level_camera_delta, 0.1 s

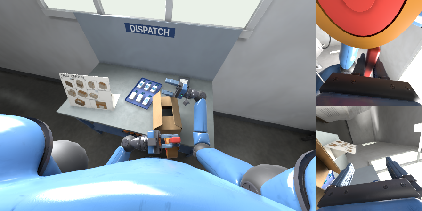R 43 485 442, -96 -18 21, 17 -98 -3, 94. L 78 463 116, 96 -27 0, -6 -21 98, 26. Base. Camera 847, 0 84 53, 100 0 0

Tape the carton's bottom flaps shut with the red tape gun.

R496506500 L501499501500500500474 B500500500
